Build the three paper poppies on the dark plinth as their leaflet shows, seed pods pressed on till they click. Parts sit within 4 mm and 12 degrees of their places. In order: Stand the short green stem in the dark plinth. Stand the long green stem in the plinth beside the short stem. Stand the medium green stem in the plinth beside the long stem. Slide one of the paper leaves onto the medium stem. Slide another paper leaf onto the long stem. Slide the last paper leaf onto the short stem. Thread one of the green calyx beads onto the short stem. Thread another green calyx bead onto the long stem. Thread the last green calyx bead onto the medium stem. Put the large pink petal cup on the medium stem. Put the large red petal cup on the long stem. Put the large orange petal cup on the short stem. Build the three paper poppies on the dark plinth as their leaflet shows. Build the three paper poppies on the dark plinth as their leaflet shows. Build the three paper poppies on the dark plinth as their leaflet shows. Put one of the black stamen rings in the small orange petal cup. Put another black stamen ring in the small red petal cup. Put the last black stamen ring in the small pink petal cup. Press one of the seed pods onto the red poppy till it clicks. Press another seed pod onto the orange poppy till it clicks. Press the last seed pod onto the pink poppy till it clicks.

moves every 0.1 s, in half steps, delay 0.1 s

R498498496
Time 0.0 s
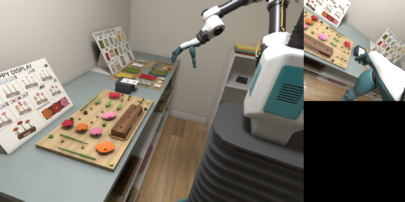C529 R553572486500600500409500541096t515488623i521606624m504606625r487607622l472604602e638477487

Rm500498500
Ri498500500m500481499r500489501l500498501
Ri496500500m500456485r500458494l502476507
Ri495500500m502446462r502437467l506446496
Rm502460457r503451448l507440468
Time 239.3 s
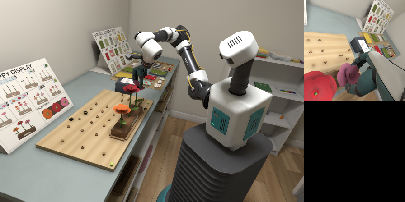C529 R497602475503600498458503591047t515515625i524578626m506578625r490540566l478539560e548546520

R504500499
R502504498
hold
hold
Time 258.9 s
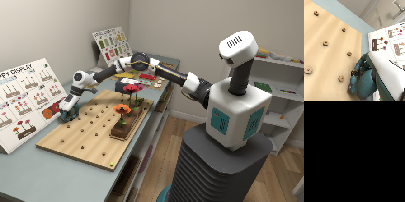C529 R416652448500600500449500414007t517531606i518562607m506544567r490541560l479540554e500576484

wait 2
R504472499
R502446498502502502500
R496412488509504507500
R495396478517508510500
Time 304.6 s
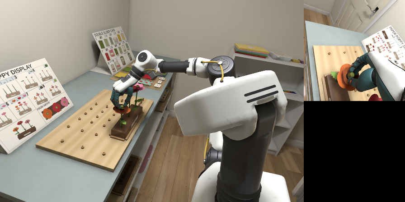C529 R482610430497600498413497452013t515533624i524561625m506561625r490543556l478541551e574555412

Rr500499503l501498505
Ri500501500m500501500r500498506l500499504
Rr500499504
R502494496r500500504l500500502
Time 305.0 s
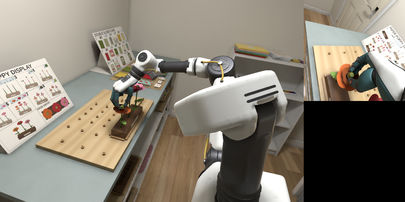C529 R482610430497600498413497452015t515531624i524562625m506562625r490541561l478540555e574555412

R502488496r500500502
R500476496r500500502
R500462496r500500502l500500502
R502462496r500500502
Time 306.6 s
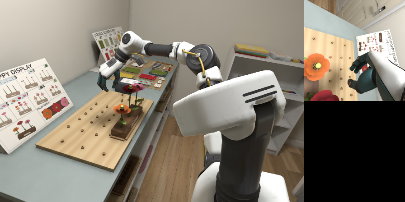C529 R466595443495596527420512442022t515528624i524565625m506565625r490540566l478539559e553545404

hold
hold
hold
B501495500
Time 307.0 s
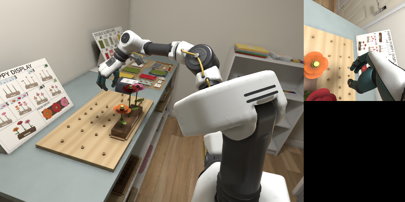C529 R465595443495596528420513441022t515528624i524565625m506565625r490540566l478539559e552545404

B502486500
B503477500
B504467500
B505459500
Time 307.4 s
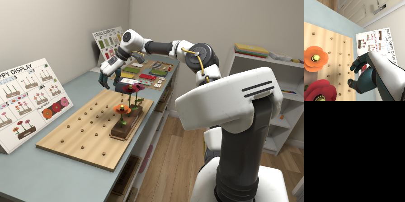C529 R467595450495596529420513441022t515528624i524565625m506565625r490540566l478539559e553545409

B506452500
B506447500
B507444501
B507442501
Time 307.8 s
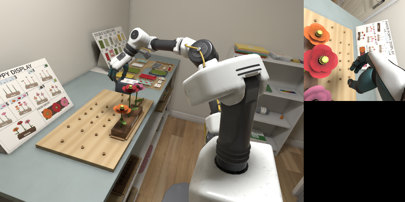C529 R474595470495596528420513441022t515528624i524565625m506565625r490540566l478539559e559545428

B507441500
B507442500
B507446500
B506451500
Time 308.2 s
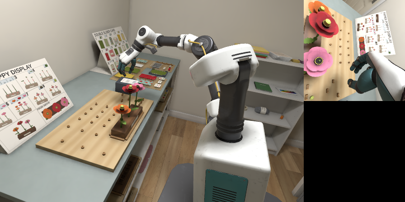C529 R481595494495596528420513441022t515528624i524565625m506565625r490540566l478539559e566545452

B505456500
B505465500
B504473501
B502483500
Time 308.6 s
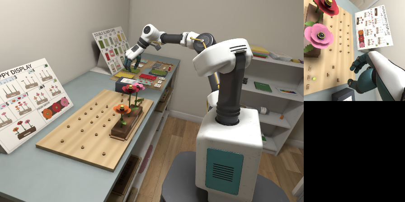C529 R486595511494596528420513441022t515528624i524565625m506565625r490540566l478539559e572544470

B501492500
hold
hold
hold
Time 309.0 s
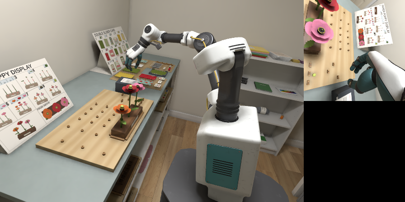C529 R487595513495596529420513441022t515528624i524565625m506565625r490540566l478539559e573544474

hold
hold
hold
hold
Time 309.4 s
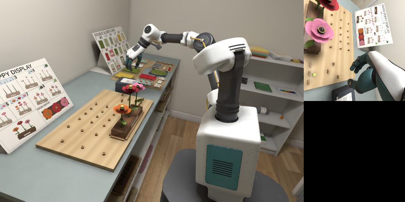C529 R487595514495596528420513441022t515528624i524565625m506565625r490540566l478539559e573545475

R508520497496492498500
R517548497489484495500
R525580499484476492500
R529598499480470490500
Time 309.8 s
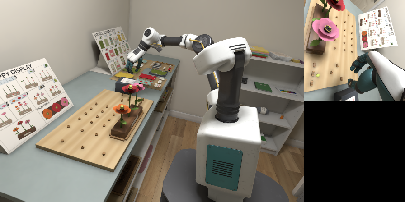C529 R489602513495597523425512435022t515528624i524565625m506565625r490540566l478539559e573547476

R533610496478466490500
R534612494479466492500
R532604493481470493500
R528594492483474494500
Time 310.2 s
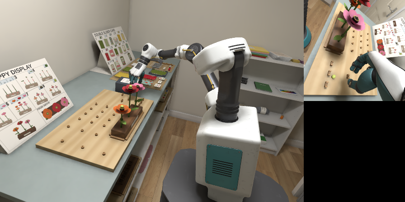C529 R495626513497600508443505418022t515528624i524565625m506565625r490540566l478539559e569559483

R519574493489480495500
R509552495495488497500
R504526495498494499500
hold
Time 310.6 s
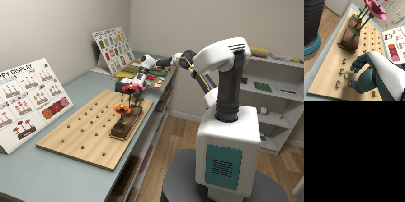C529 R499641512500600500454500411022t515528624i524565625m506565625r490540566l478539559e563569486

hold
hold
hold
R504514497
R504530495
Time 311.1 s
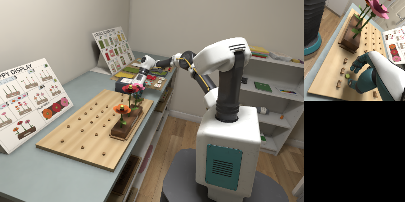C529 R499641512500600500455500411022t515528624i524565625m506565625r490540566l478539559e563569486

R504532495
R504520495
hold
R502500496
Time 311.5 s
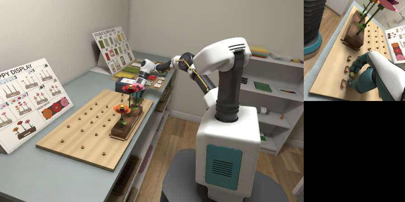C529 R499647512500600500454500411022t514529624i524565625m506565625r490540566l478539559e563572486

hold
Rt501500500
Rt501505500i500497500m500496500
hold
Ri500497500m500496500
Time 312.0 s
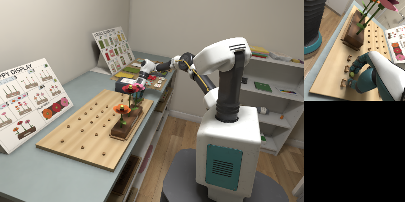C529 R499647512500600500454500411019t515529624i524564625m506563625r490540566l478539559e562572486

Rt500505500i500496500m500496500
Rt500506500m500496501
Ri500496500m500496500
Rt500504499i500501500m500499500
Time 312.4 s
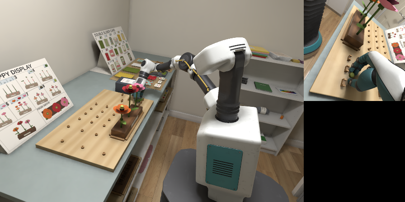C529 R499647512500600501454500411013t515531625i524559625m506558626r490540566l478539559e562572486

Rt501509498i500498500m500497499r500500499
Rt501514496i499495499m499495498r500500497l501501498
Rt502517495i499493498m499493497
Rt501515495r500500497l501501497
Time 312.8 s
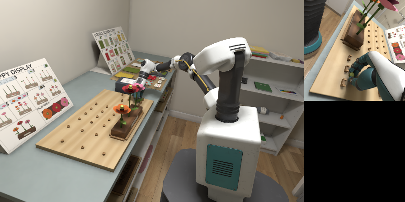C529 R499647512500600500454500411006t515536624i524558625m506555625r490540564l479539558e562572486

Ri499493497r500500497
Rt501512496m500497499r500500497l500500498
R503498495r500500497l500500498
Ri498493498r500500497l500500498
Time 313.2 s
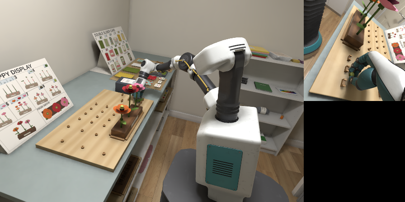C529 R499647512500600500454500411004t515537624i524558625m506554624r490540561l479540555e562572486

Rl500501498
Rt502511497r500501498l500501498
hold
Rt502510497m500497499r500501498l500501498
R502498496t501509497i499494498m500498499
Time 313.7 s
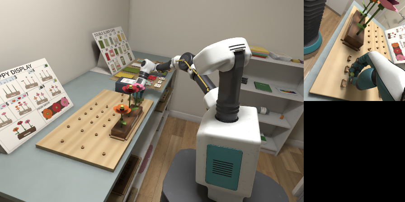C529 R499647512500600500455500411005t515537624i524558625m506554624r490541558l478541552e563572486

Rt501508497i499495498r499501499
R502494496t501507498m500499499r499502499
R502472496500502500500
R501446494501506498500t501509497i498493498m500497499
R501416485503518495500t502511497
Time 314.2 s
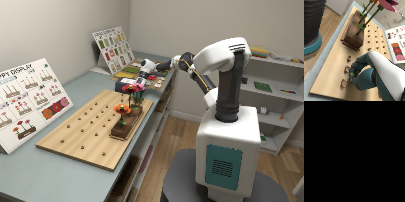C529 R499646512500600500454500411005t515536624i524558625m506555624r490543556l478542551e563571486

R501400474502530492500i498492498
R501386461502538492500
R501380452501542489500t501509497i499493498
R502378445502544492500t501507498i499494498m500498499
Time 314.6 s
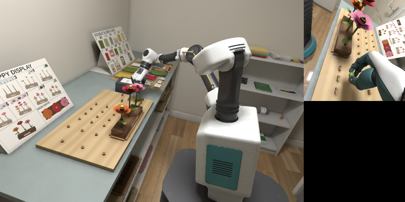C529 R499626508505600501438504421005t515537624i524558626m506555625r490543556l478542551e571559484

R501386438501544494500t501506498i499495498m501499499
R501394425500546500500t501505499m501500500r500500501l501500501
R497408414501548503500t501504499i499496498r500500502
R493436408503546508500t501505498i499495498r500499502l501499502
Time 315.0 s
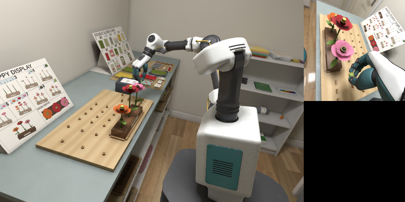C529 R499603495509600499417507445006t515536624i524558625m506555625r490543556l478542551e584546477

R489466413503540512500
R491490436501532512500t501506498
R496502462500522509500t501509498i499493498m499497499
R499504484t501512496i498492497m499496498r500501499l500501499
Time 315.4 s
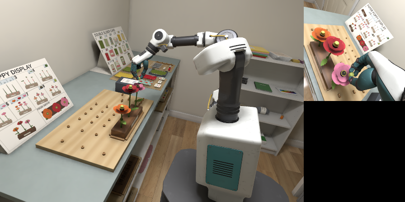C529 R497595478502600500404502471006t515536624i524558625m507555625r490542558l479541553e595539470

Rr500501498
R499496497500500500500i498492497
Rt502510497l500500499
R502498496499500502500t502511497
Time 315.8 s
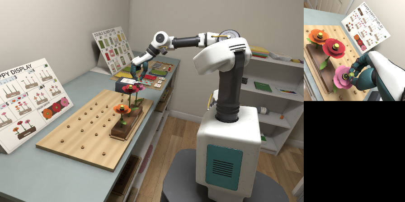C529 R497596477500600500403500476005t514537624i523558625m506554624r490543557l478542552e597539470

R504510495499500511500
R505522494498500519500
R505524494498500517500
R503516495t502510497m500498499r500501499
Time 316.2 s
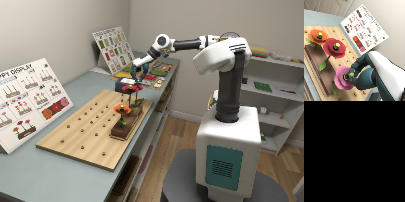C529 R497598476493600499403493476005t514537624i524558625m506554624r490543556l478542551e601543474

R500508496t502509497
R498504495i499493498
R499502497
R501502498
